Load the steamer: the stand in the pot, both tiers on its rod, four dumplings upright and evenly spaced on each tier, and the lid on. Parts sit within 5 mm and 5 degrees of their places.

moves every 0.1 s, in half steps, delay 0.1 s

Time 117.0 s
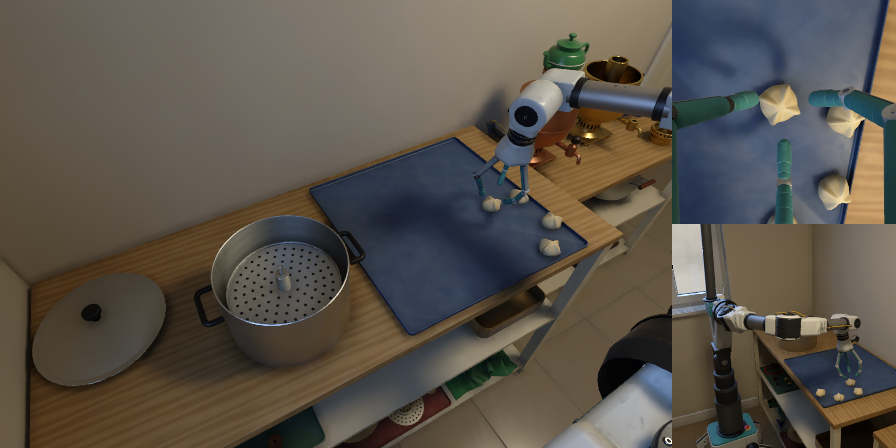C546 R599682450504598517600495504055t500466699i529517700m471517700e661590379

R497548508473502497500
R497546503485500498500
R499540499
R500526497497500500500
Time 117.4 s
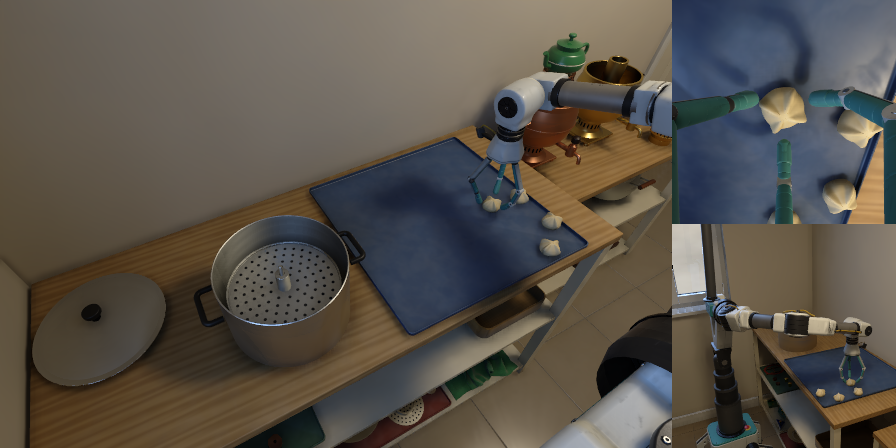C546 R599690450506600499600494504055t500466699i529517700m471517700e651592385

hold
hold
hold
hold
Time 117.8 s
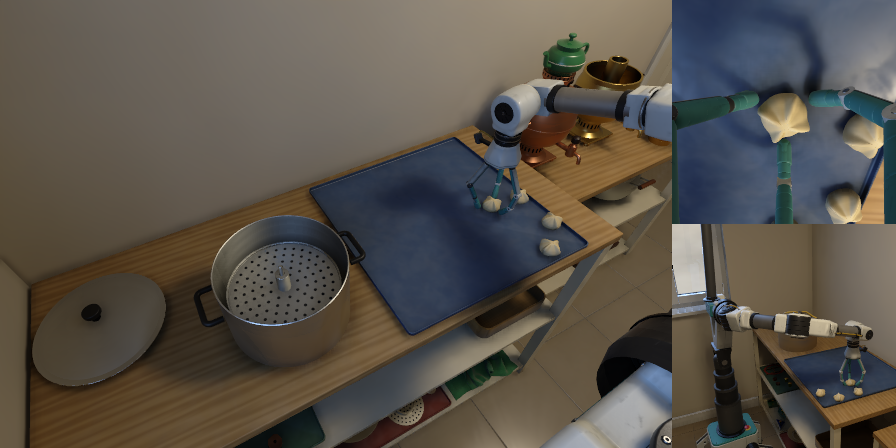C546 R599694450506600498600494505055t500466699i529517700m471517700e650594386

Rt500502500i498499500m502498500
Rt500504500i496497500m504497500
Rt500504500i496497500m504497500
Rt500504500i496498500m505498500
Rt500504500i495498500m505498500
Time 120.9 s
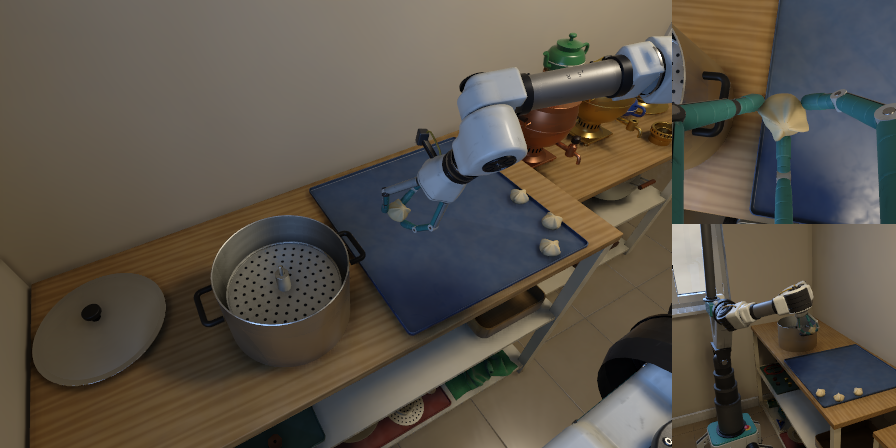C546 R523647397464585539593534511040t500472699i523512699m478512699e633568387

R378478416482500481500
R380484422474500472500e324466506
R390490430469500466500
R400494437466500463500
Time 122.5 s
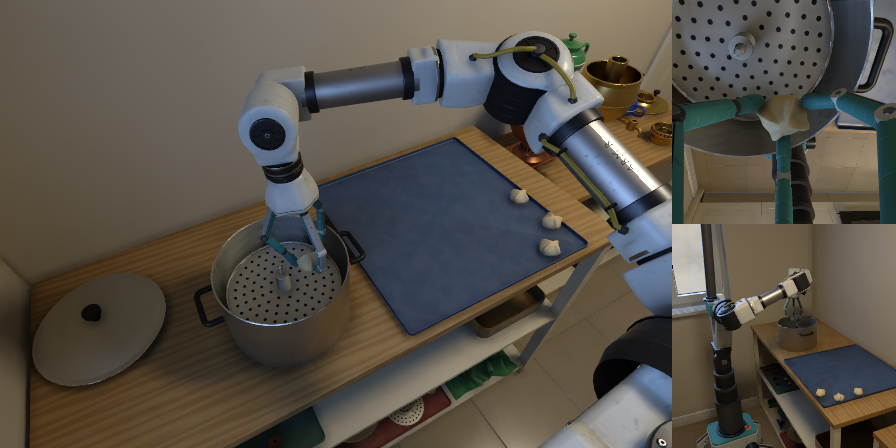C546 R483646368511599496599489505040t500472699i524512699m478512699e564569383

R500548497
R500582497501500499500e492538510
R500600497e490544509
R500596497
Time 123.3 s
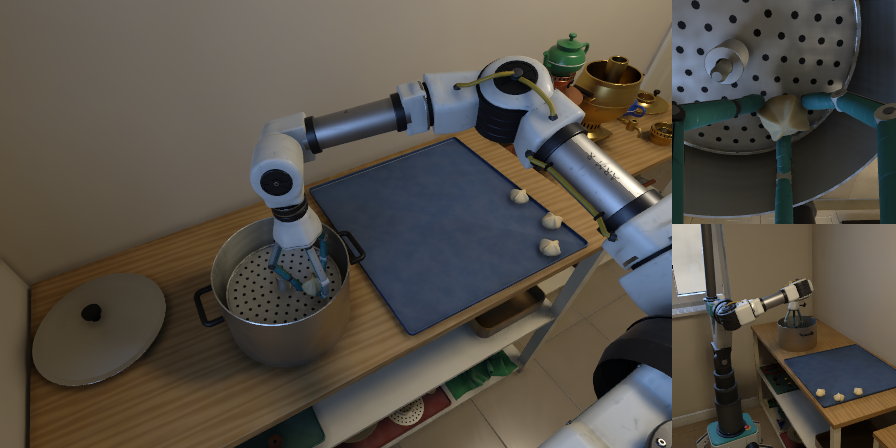C546 R484668369512599496599488505040t500473699i524512699m478512699e562578385

Rt500499501i500499500m500500499
Rt500498500i501500499m499501499
Rt500498500i501501500
Rt500497500i502501500m498501500
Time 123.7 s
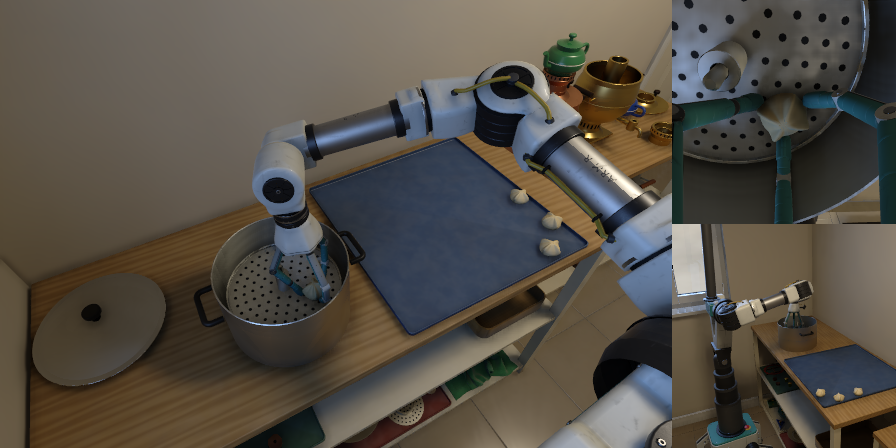C546 R484670368512599496599488505044t500470699i525513699m476513698e561580385

Rt500497500i502501500m498501500
Rt500499500i502502500m497502501
Rm497502501
Rt500499500i501502500
Rt500499500
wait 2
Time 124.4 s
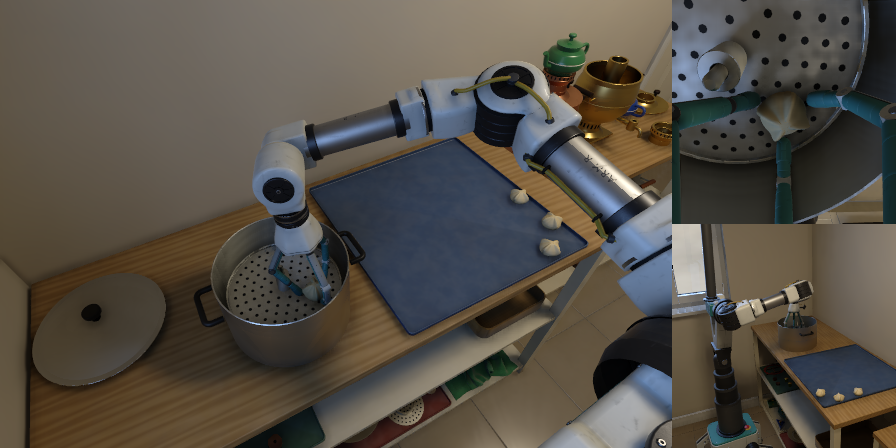C546 R484670368512599496599488505051t500467699i528516699m473516699e561580385

R500474497
R500446497
R500408497
R504384496501502501500t500499500i501501500m498501500
R528376504505506506500
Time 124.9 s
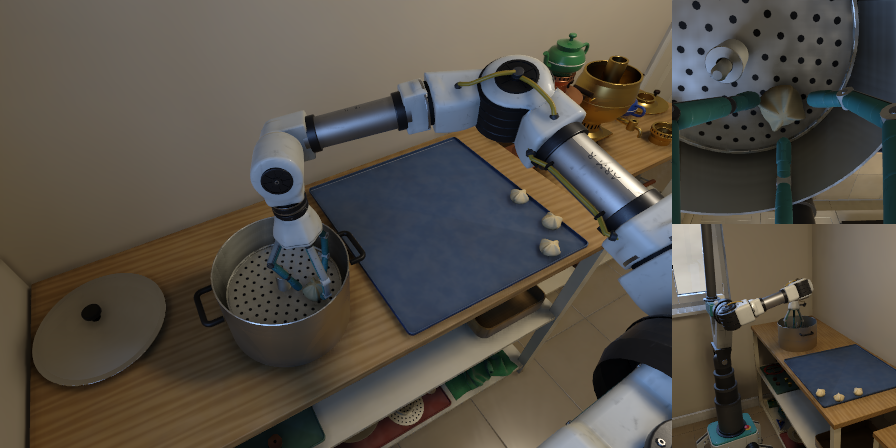C546 R484664369512599496599488505051t500467699i528516699m473516699e562577385

R559388511509514510500t500499500i501501500
R594420520513520518500e626436523
R622452527517526522500
R637478529520530525500
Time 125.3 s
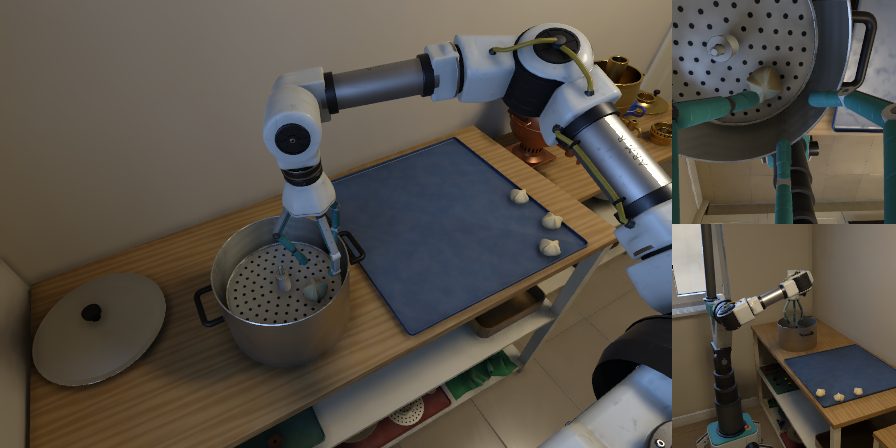C546 R491646371506600500600494498054t500466699i529517699m471517699e574566386

R644492531520532525500
R644498531520532525500
R644500531520532525500e683500493
R643504529520532522500
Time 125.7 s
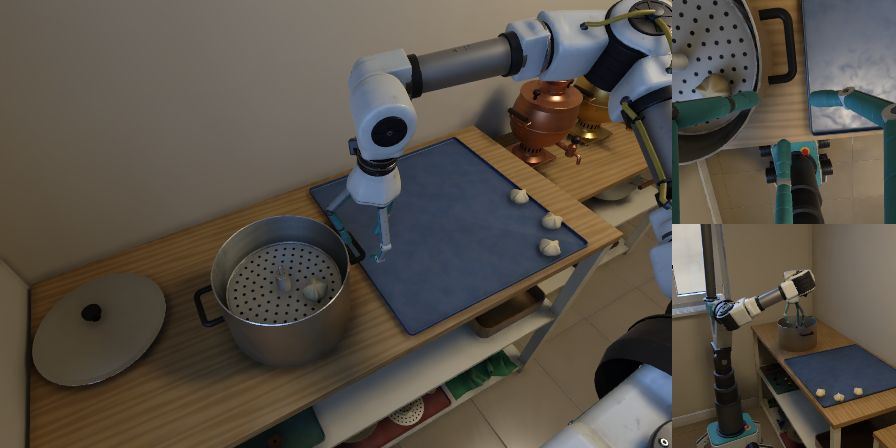C546 R512644377493599512598509482054t500466699i529517699m471517699e603561389

R643508529519532521500
R639514530518532519500
R639518530516532515500e666548460
R637524532514532512500e658558451
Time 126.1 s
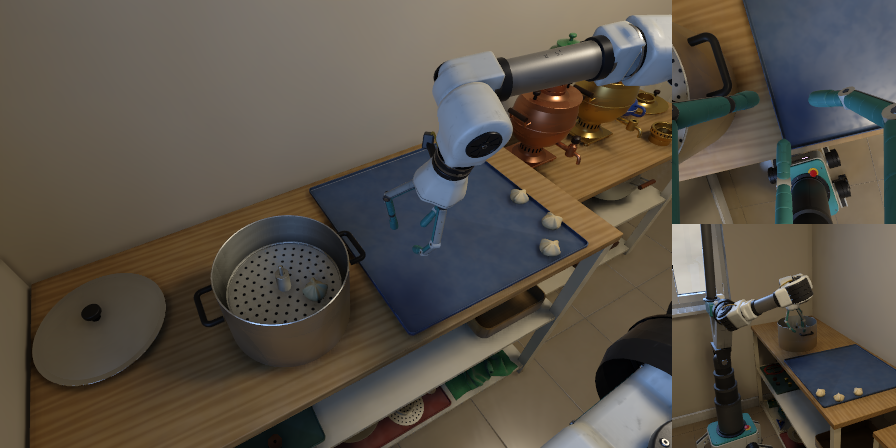C546 R535645383483596524591524467054t500466699i529517699m471517699e632564386

R634528532510532508500
R634534532507532505500
R632540532504534502500
R630544533503534500500
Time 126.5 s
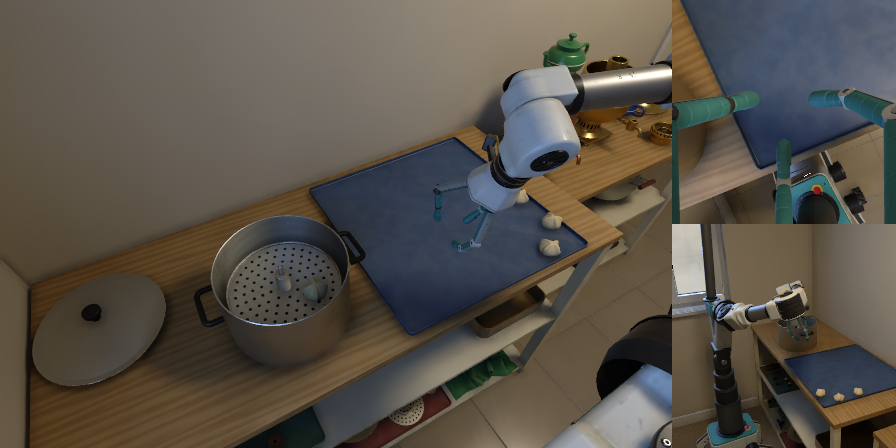C546 R559650391483593534581533452054t500466699i529517699m471517699e661578376

R627548533500532497500
R627552533499532496500
R627552533499532496500
R627554533499532496500
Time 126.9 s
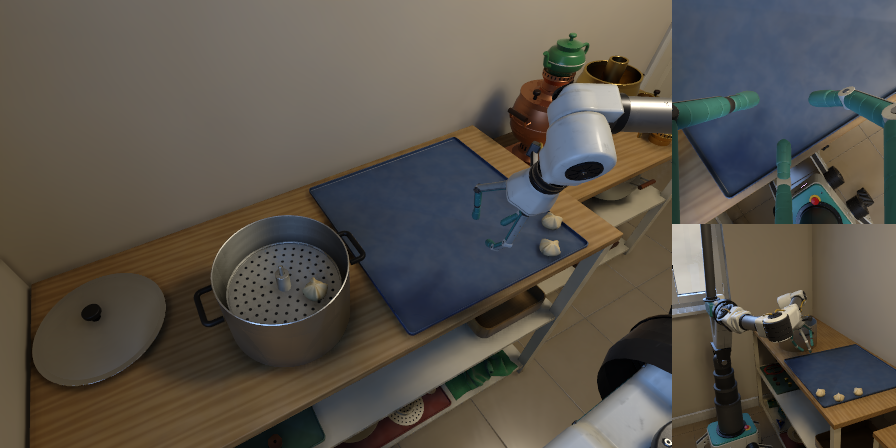C546 R578657396489593536573533440054t500466699i529517699m471517699e674589367

R627554533499532496500
R626554534497532494500e564590401
R626552534497532494500
R623552534497530494500
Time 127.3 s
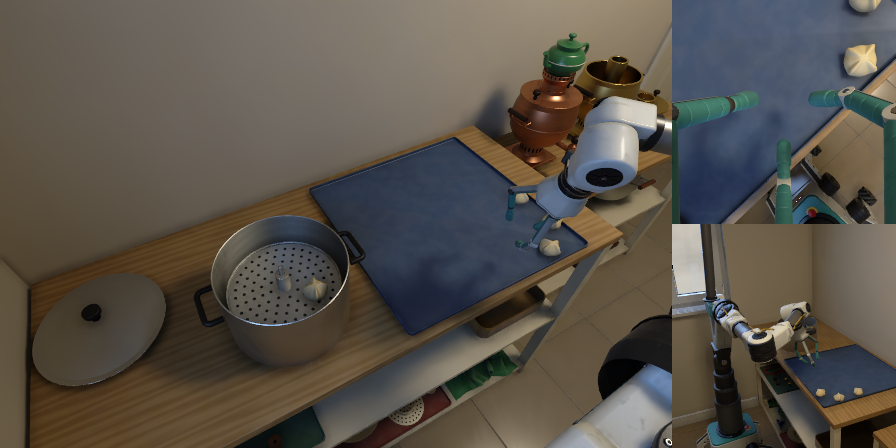C546 R599666402497593536562531427054t500466699i529517699m471517699e686604352

R616550532499530496500
R599542526499524496500
R576530518500520497500e517536447
R545516511e510524466
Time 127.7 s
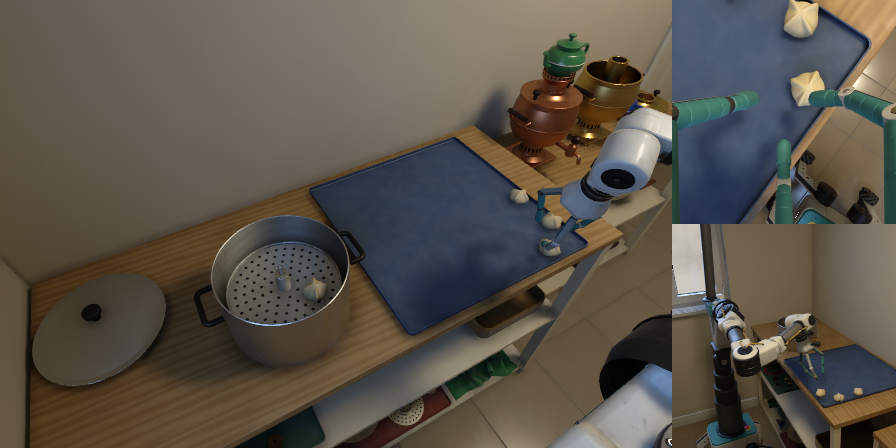C546 R618674407504594535550528418054t500466699i529517699m471517699e692614339

R522508504e504518480
hold
hold
hold
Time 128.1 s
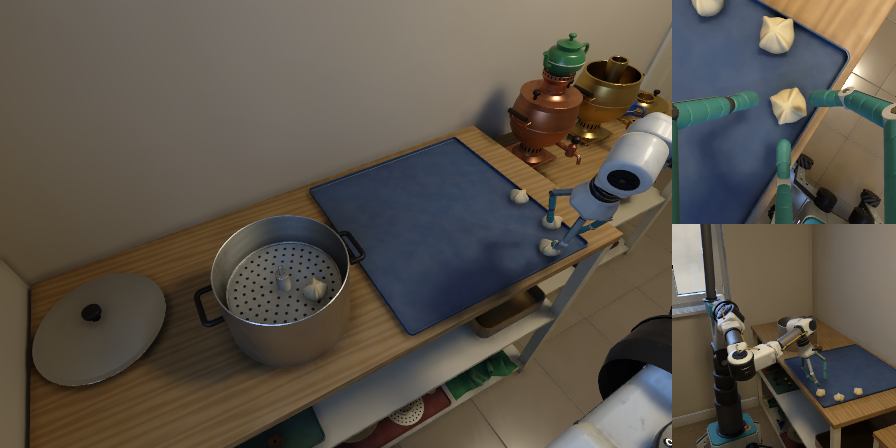C546 R624677409506594534546528416054t500466699i529517699m471517699e693617335

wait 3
R497496497
R496494498
hold
hold
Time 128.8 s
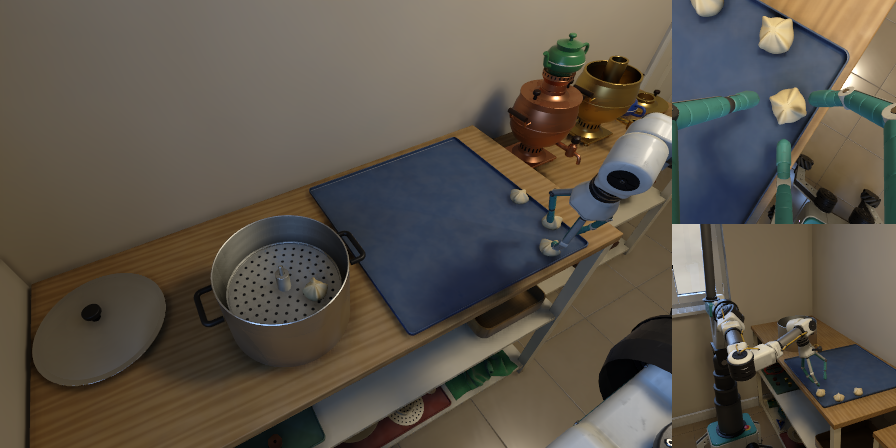C546 R624677409507594535546528416054t500466699i529517699m471517699e693617336

hold
hold
R501502501491500502500
R501508504483500505500
R504518510473500509500
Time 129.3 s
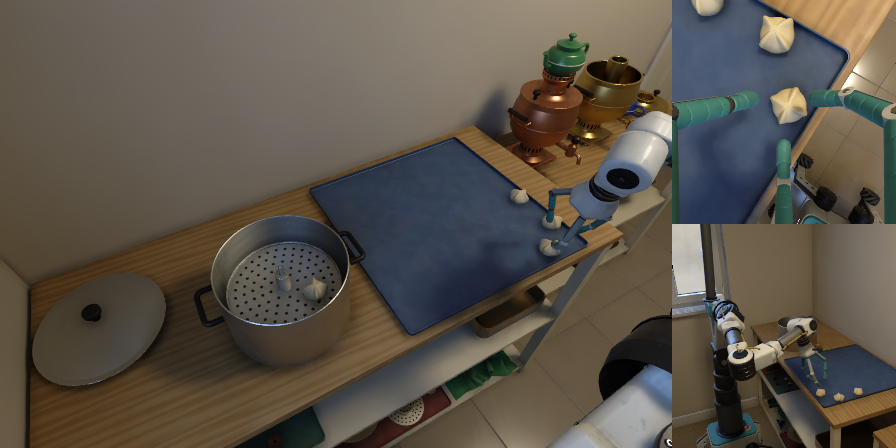C546 R624677409506594533545526415054t500466699i529517699m471517699e693616336

R505524514464498511500
R506534516458498514500
R506542516457498515500
R505550514464500514500
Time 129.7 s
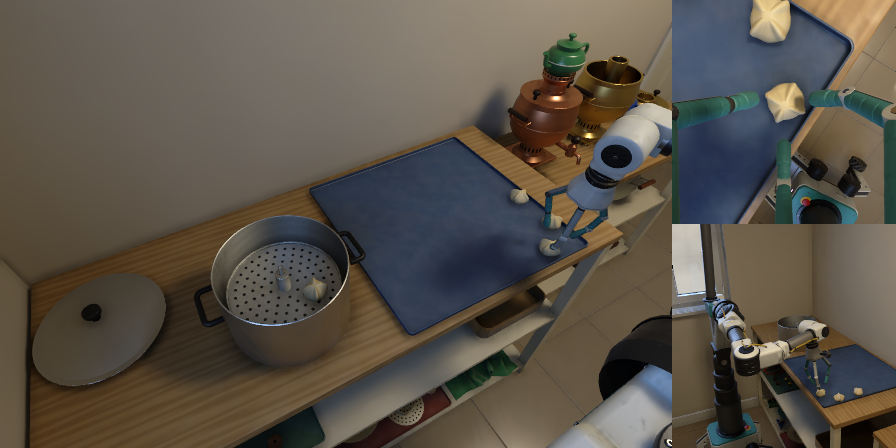C546 R624683410499599510545510411054t500466699i529517699m471517699e691611343

R504556510474500510500e489468532
R501554504
R500544500494500503500
R499528499
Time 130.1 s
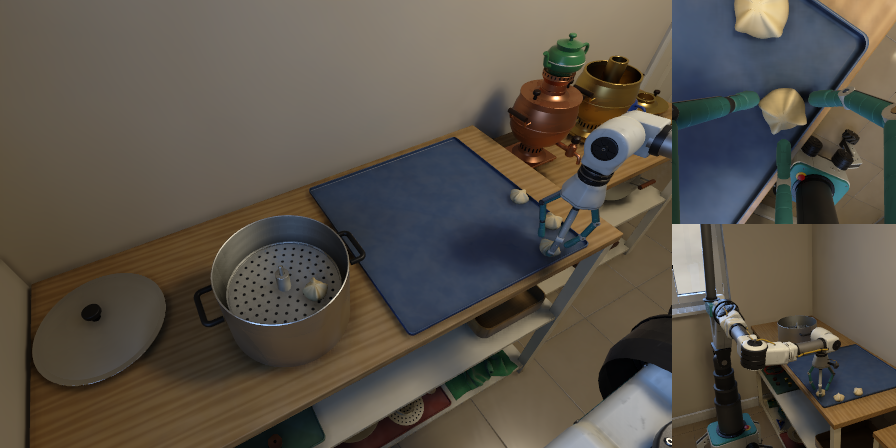C546 R625692411495600498545501411054t500466699i529517699m471517699e689607347

hold
hold
hold
hold
